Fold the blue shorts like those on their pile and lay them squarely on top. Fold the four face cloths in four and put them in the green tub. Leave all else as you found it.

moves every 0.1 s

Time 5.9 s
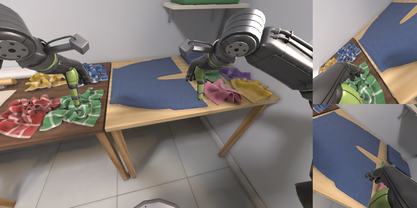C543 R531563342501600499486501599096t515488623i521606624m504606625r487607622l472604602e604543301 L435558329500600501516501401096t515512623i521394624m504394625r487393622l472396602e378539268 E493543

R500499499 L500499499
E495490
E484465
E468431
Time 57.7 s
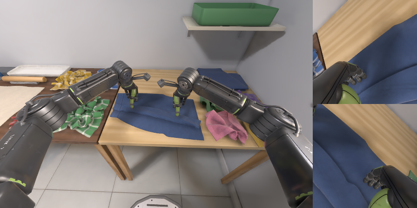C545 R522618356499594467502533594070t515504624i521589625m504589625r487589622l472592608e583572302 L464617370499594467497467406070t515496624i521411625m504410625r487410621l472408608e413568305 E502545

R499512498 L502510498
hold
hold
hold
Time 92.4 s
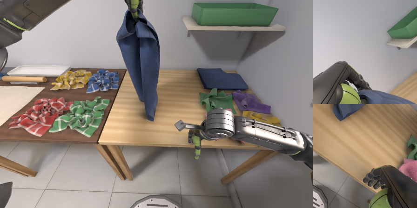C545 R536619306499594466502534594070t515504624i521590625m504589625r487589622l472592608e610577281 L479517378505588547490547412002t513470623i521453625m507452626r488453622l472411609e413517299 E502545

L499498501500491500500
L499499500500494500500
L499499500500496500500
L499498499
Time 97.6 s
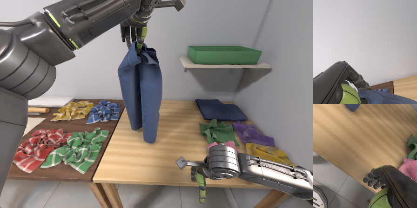C532 R536624304499594466502534594070t515504624i521590625m504589625r487589622l472592608e610582278 L477513376484593534537538415002t512470623i521453624m507452626r488453622l472411609e438511297 E502532

hold
hold
hold
hold
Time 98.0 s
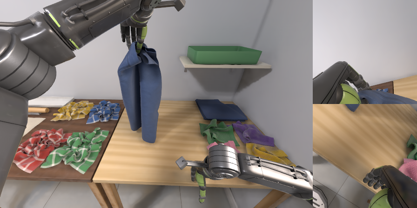C532 R536624304499594466502534594070t515504624i521590625m504589625r487589622l472592608e610582278 L477513376484593534537538415002t512470623i521453624m507452626r488453622l472411609e438511297 E502532

hold
L499498498500500499500
hold
hold
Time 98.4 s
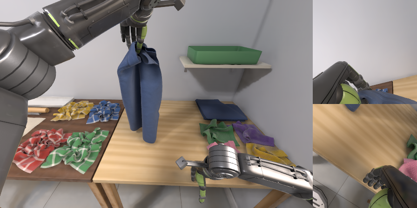C532 R536624304499594466502534594070t515504624i521590625m504589625r487589622l472592608e610582278 L477513376485593534537537415002t512470623i521453624m507452626r488453622l472411609e438511297 E502532

hold
hold
hold
B493500500
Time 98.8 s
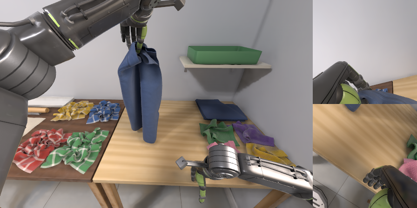C532 R536624303499594466502534594070t515504624i521590625m504589625r487589622l472592608e610582278 L477514376485593534537537415002t512470623i521453624m507452626r488453622l472411609e438511297 E502532

B478500500
R499498496500500500500 B463500500
L498493489 B455500500
R499497495 B454500500
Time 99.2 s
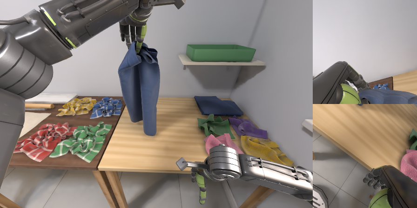C532 R536624303499594466502534594070t515504624i521590625m504589625r487589622l472592608e610582281 L476513375485593535537538415002t512470623i521453624m507452626r488453622l472411609e437511299 E502532

B463500500
B479500500
hold
hold
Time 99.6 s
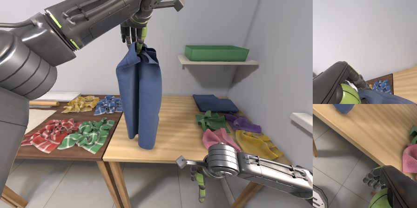C531 R536624305499594466502534594070t515504624i521590625m504589625r487589622l472592608e610582280 L476514377485593534537537415002t512470623i521453624m507452626r488453622l472411609e438512298 E502532

hold
hold
hold
hold
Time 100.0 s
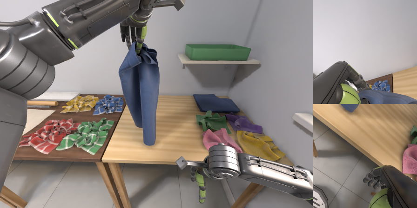C531 R536624303499594466502534594070t515504624i521590625m504589625r487589622l472592608e610582279 L477513376485593534537538415002t512470623i521453624m507452626r488452622l472411609e438511297 E502532

hold
hold
hold
hold
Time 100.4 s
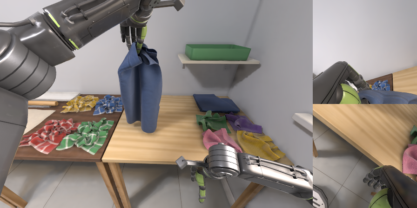C532 R536625304499594465502535594070t515504624i521590625m504589625r487589622l472592608e610582278 L476514377485593534537537415002t512470623i521453624m507452626r488453622l472411609e438511296 E502532

hold
hold
L499498498500502500500
L499498499500504500500
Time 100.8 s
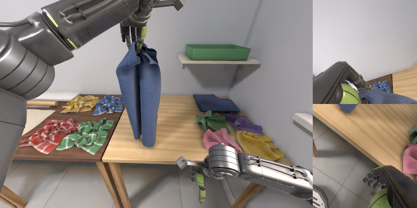C532 R536624304499594466502534594070t515504624i521590625m504589625r487589622l472592608e610582279 L477513376485593534535537414002t512470623i521453624m507452626r488452622l472411609e437511297 E502532

L499497500501506500500
L499497499501508500500
L499497499501509500500
L499496499501509500500
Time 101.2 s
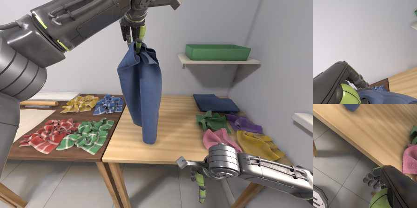C532 R536624304499594466502535594070t515504624i521590625m504589625r487589622l472592608e610582278 L477513377489592537525539411002t513470623i521453624m507452626r488452622l472411609e433512297 E502532

L499496499501509500500
L500497498501509500500
L499497498501508499500
L499496499501508499500
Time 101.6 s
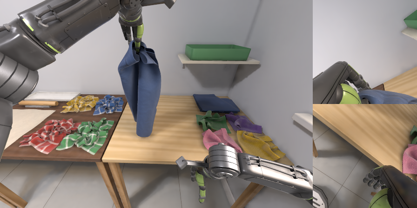C532 R536624304499594466502535594070t515504624i521590625m504589625r487589622l472592608e610582278 L477512377494592540513540409002t513470623i521453624m507452626r488453622l472411609e428514297 E502532

L499496499501509500500
L500496499501509500500
L500497499501509500500
L500497499501509500500
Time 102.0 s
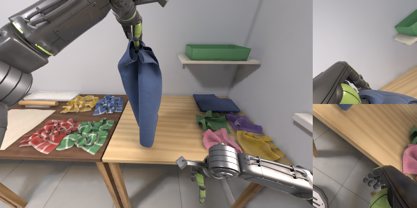C532 R536624304499594466502535594070t515504624i521590625m504589625r487589622l472592608e610582278 L478511377500591542500542409002t513470623i521453624m507451626r488453622l472411609e424516297 E502532

L499497499501509499500
L499496499501509499500
L499496499501509500500
L500497499501508500500e493502499
